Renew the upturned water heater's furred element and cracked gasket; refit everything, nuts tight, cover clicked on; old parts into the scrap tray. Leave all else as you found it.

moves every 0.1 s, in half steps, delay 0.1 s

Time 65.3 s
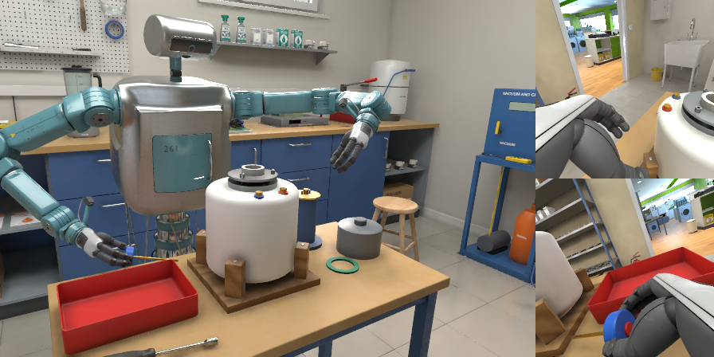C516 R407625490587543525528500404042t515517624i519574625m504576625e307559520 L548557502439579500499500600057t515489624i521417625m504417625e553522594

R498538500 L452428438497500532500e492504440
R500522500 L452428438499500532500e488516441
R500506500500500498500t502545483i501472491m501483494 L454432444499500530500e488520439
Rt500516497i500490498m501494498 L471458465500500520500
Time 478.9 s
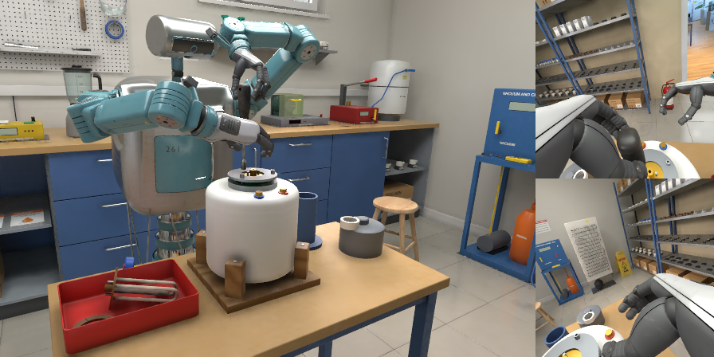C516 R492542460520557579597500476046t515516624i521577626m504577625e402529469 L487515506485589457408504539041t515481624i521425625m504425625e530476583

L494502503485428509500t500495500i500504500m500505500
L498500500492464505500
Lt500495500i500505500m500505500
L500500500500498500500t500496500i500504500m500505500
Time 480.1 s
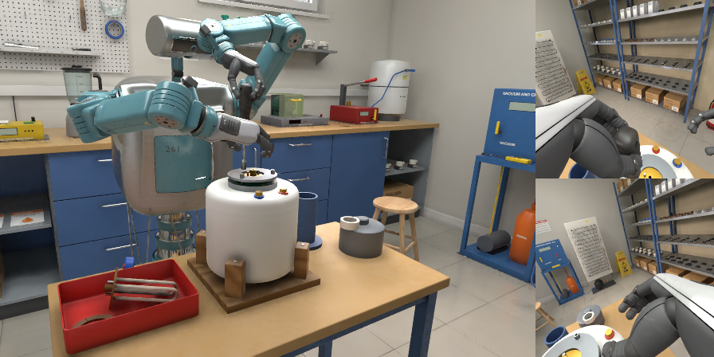C516 R492542460520557579597500476046t515516624i521577626m504577625e402529469 L486515506501584446400500499024t515472624i522433625m504433625e517468575

L502492500500514500500
L504492500500538500500t505461481i498527489m500517493
L508496501500556500500t506456477i497530487m500519491
L508496499498566500500t508452472i497533484m501521490
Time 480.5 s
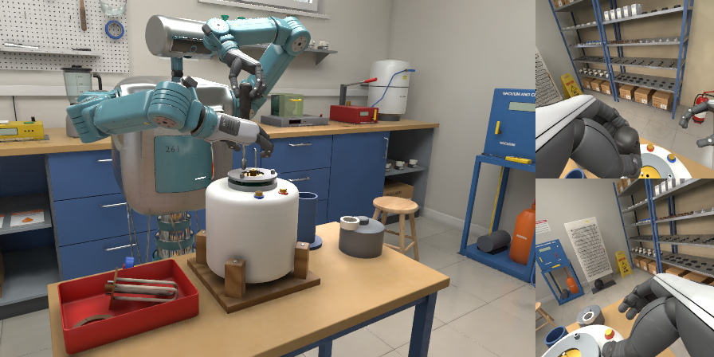C516 R492542460520557579597500475046t515516624i521577626m504577625e402529469 L486514506491584447401500517023t515472624i524433625m504433626e521470578

L506496497498568500500t508451471i495534483
L506496497500568500500m501521490e569562548
L506496497498552500500
L504498500498526500500
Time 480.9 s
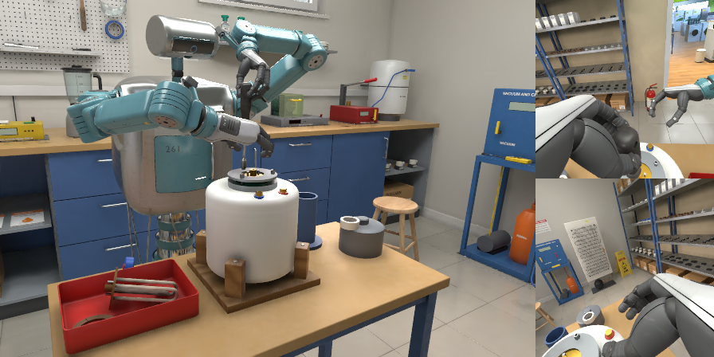C516 R492542460520557579597500475046t515516624i521577626m504577625e402529469 L487514506467584457420500560022t514471623i523433625m503433625e537482587

hold
hold
hold
hold
L500500498500526500500
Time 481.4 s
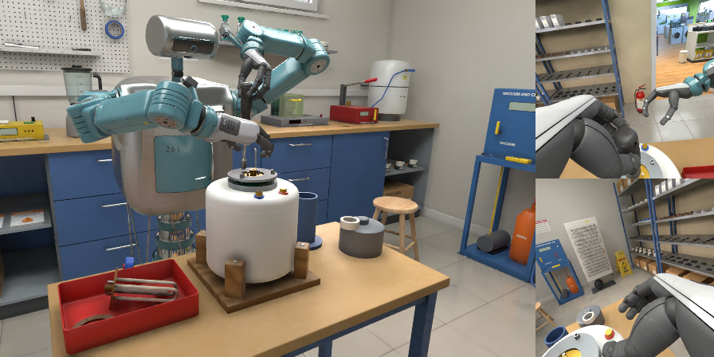C516 R492542460520557579597500476046t515516624i521577626m504577625e402529469 L487514506465584459424500565022t513471623i522433625m502433625e540486589

L502500496500552500500
L506500495500564500500
L506500495500564502500t509456476i498532485m503519491
L504500496500564502500t508462482i498527489m503517493e520544498
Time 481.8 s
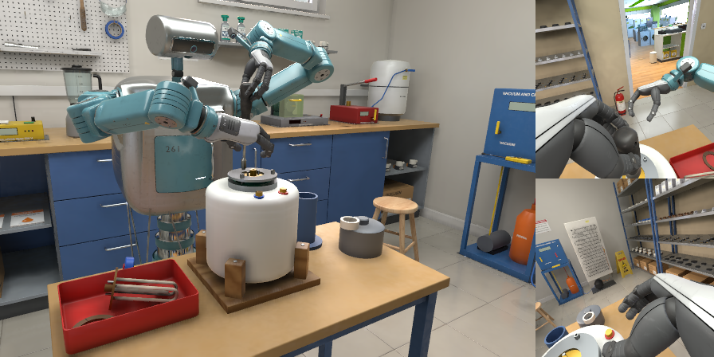C516 R492542460520557579597500476046t515516624i521577626m504577625e402529469 L487514505454584471447500585022t513471623i522433625m502433625e545494591

L501498494500560500500t508464484i498526490m502516493
L502498496498538500500
Lt507461481i498528488
Lt507456477i498531486m502518492
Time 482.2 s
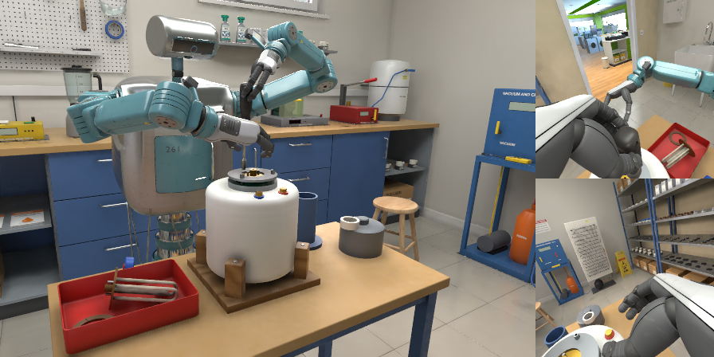C516 R492542460520557579597500476046t515516624i521577626m504577625e402529469 L487514505447584491483500598023t516472624i522433625m503434625e548501589

L498498502500502500500t507453473i498534484m502520491
Lt508451470i497535482m501521490
hold
hold
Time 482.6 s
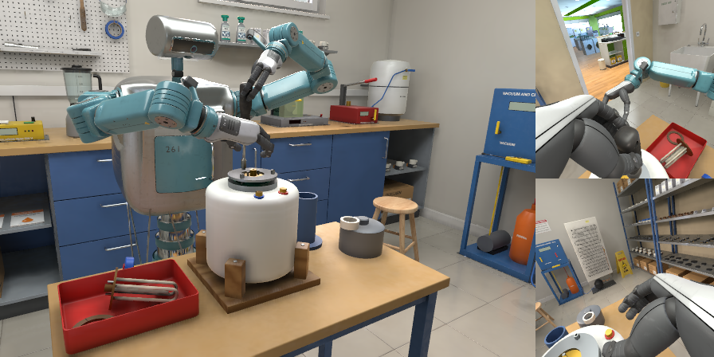C516 R492542460520557579597500476046t515516624i521577626m504577625e402529469 L487514505446584491484500599023t515471624i522433625m504434625e549502589

L500498498502524500500
L502500496502550500500
L501500494502564502500
L499500494502566502500
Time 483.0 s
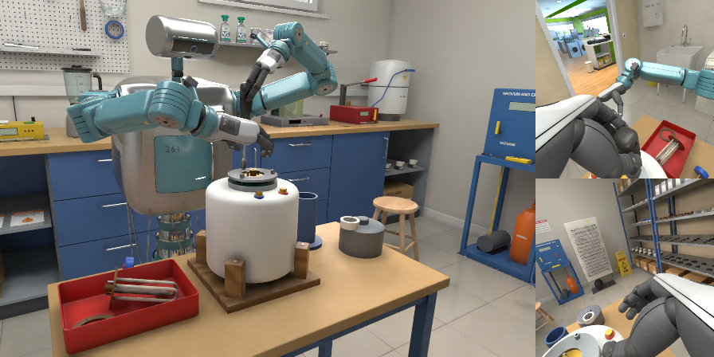C516 R492542460520557579597500476046t515516624i521577626m504577625e402529469 L487514505446584501501500600023t515471624i520433625m502434625e549504586

L497500494500564500500e486518435
L498500496500560500500
L500500498502538500500
L500500500502516500500
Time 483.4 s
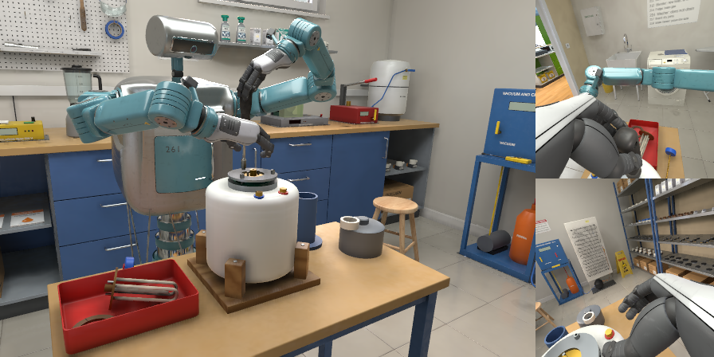C516 R492542460520557579597500476046t515516624i521577626m504577625e402529469 L487514505451584524545501589023t515471624i520433625m502434625e546509573

hold
hold
hold
L500500498502524498500
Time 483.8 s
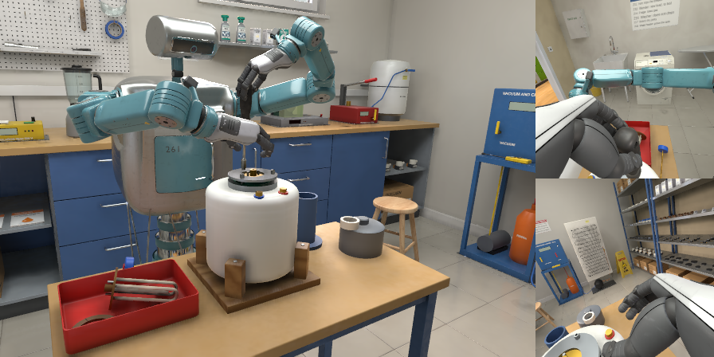C516 R492542460520557579597500476046t515516624i521577626m504577625e402529469 L487514505453584527551501586023t515471624i520434625m502434625e545509570

L498500496502548498500
L495500494502560500500t507451470e457496426
L496500496502560500500
L496500498502560498500
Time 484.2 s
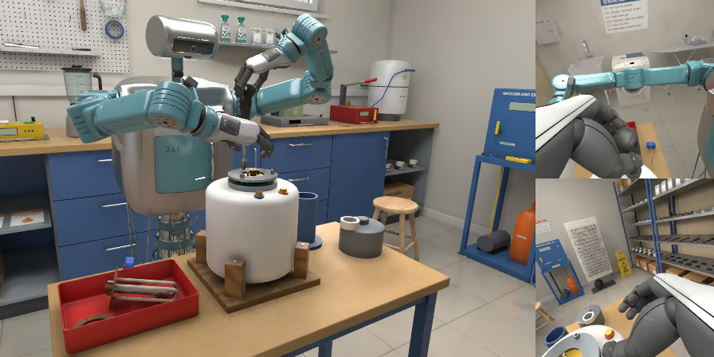C516 R492542460520557579597500476046t515516624i521577626m504577625e402529469 L487514504462584539573501569023t515472624i520434625m502434625e540509561

L496500498502556498500
L498500498502536498500t506455475i500532485m503519491
L500500500502514498500t505459480i500529488m503518493
hold
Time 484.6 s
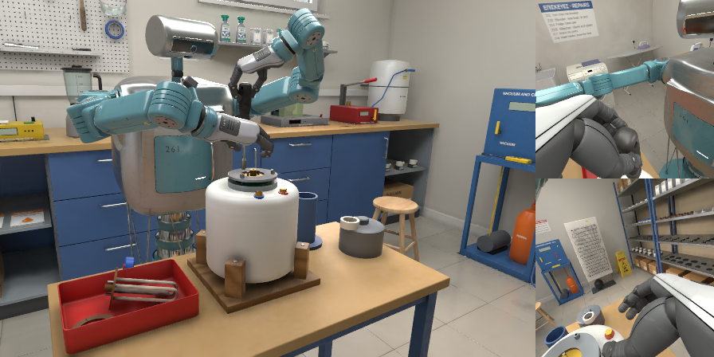C516 R492542460520557579597500476046t515516624i521577626m504577625e402529469 L486514504479584550592501538023t515472624i520433625m502434625e529508548

Lt504463484i501525490m503516494
Lt506458479i504527488m503517492
Lt502477493i502514496m502509497
Lt499500500i497501500m499500500
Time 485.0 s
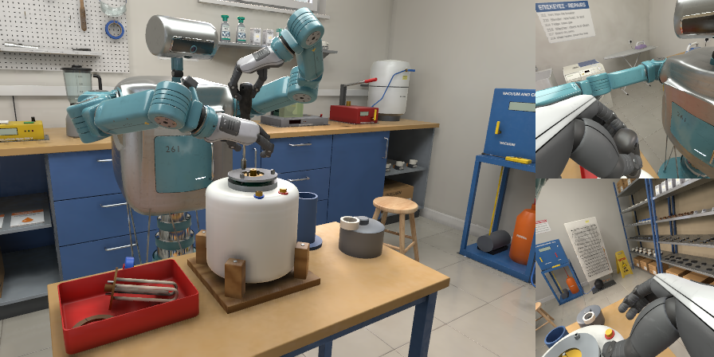C516 R492542460520557579597500476046t515516624i521577626m504577625e402529469 L487514504479584550593501537023t515472624i520434625m503434625e529508548

Lt499500500i497499500m498499500
Lt499501499i498498500m499498500
Lt500500499i499498500m499497500
Lt500501499i498497500m500497500
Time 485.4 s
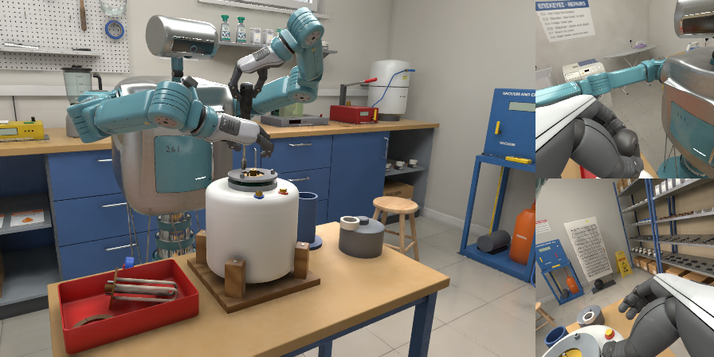C516 R492542460520557579597500476046t515516624i521577626m504577625e402529469 L487514504480584550593500537028t515475624i517432625m502433625e529508548

Lt500508500i500491500m500491500
Li503491500m501493500
Lt500505500i504494500m502496500
Lt501501500i504500500m502500500
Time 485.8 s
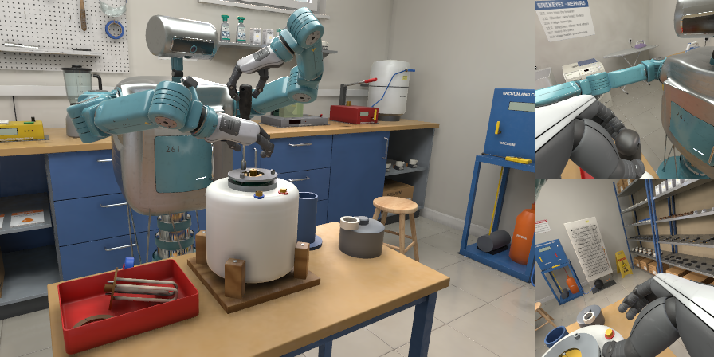C516 R492542460520557579597500476046t515516624i521577626m504577625e402529469 L487514504480584551593500537041t514481624i517425625m502425625e529508548

L502500502500480500500t501499500i502503500
L504500504500442500500e563504570
L507500507500416500500i501502500
L507500509500406500500
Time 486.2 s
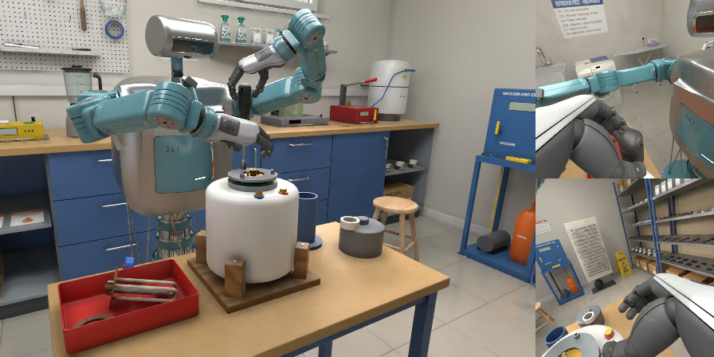C516 R492542460520557579597500476046t515516624i521577626m504577625e402529469 L486514504472584546585499553041t515481624i520425625m504425625e534508554

L505502508500404500500
L503502508498404500500e541482617
L503500508498404500500e522464608
L501500510498404502500
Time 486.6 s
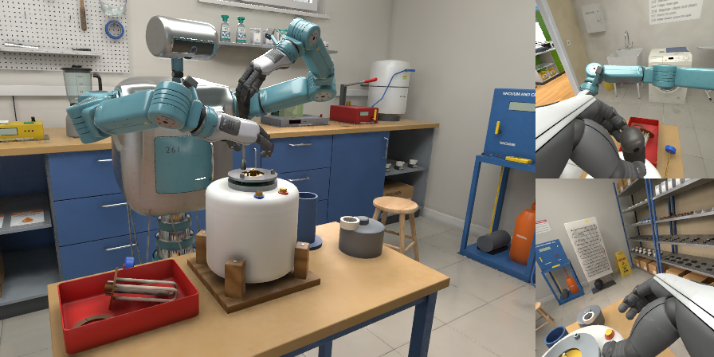C516 R492542460520557579597500475046t515516624i521577626m504577625e402529469 L487514505449584518531499595041t515481624i521426625m504425625e547507577

L497502510500404502500
L495502509500406502500
L495500507500406500500
L495500507500404500500e451416489
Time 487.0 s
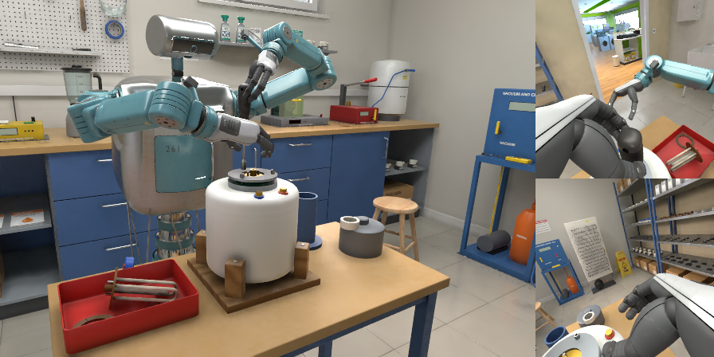C516 R492542460520557579597500476046t515516624i521577626m504577625e402529469 L487515506450584481464499593041t515481624i521426625m504425625e547497592

L494500505500402500500
L494500503500402500500
L492502503500404500500e410428420
L490502501500404500500e398436417
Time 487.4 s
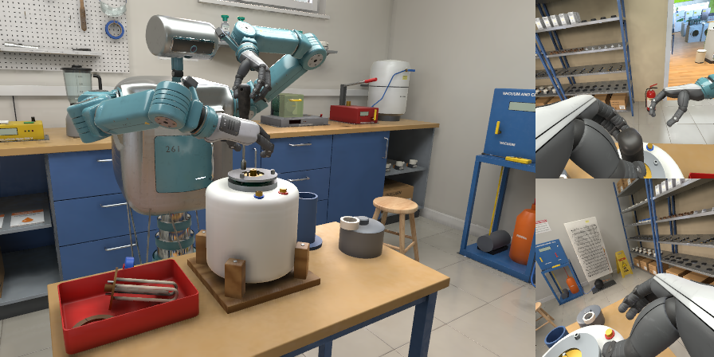C516 R492542460520557579597500476046t515516624i521577626m504577625e402529469 L487515506474584453412500548041t515481624i521426625m504425625e534479586

L492502501500424500500t500496500i500504500m500505500e408448442
L494500501500462498500
Li500504500m500505500
Lt500497500i500504500m500505500
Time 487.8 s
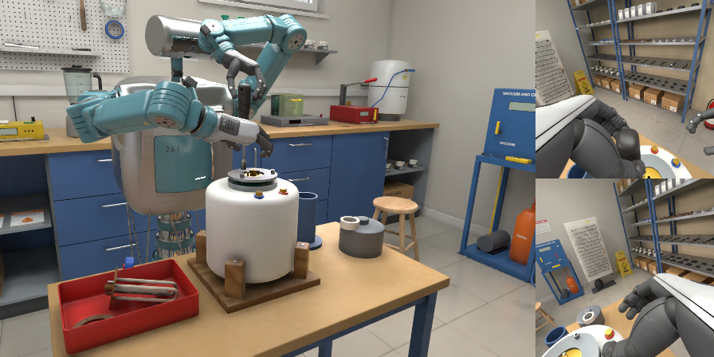C516 R491542460520557579597500476046t515516624i521577626m504577625e402529469 L486515506501584445400501499035t515479624i521428625m504429625e517469575

Lt500497500i500504500m500505500
Li500504500m500505500
Lt500502500i500504500m500499500
Li500504500
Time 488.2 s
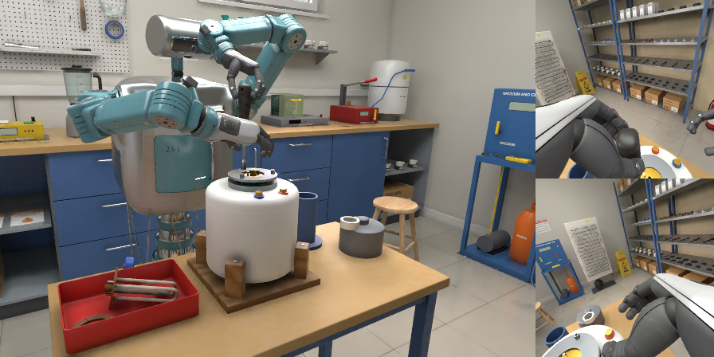C516 R492542460520557579597500476046t515516624i521577626m504577625e402529469 L486515506501584445400501499030t515477624i521433625m504433626e517469575

Lt499500500i500499500m500501499
Lt502477494i499511496m500509497
Lt504460486i499521492m501515495
Lt504465487i499521492
L500498500t504463484i499524490m501515494
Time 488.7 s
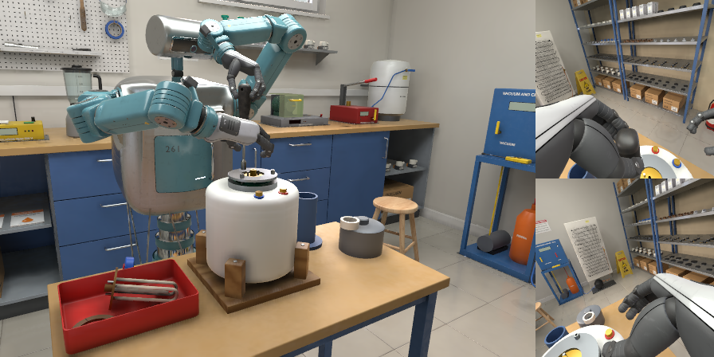C516 R492542460520557579597500476046t515516624i521577626m504577625e402529469 L486515506501584445400501499026t515475624i521435625m504434625e517469575

L500494500t504462484i499525490m500516494
L502492500500510500500t504462483i499525489
L504494500500530500500t504461482i497526488m500517493
L506498499500548502500t505456478i493526487m501519492
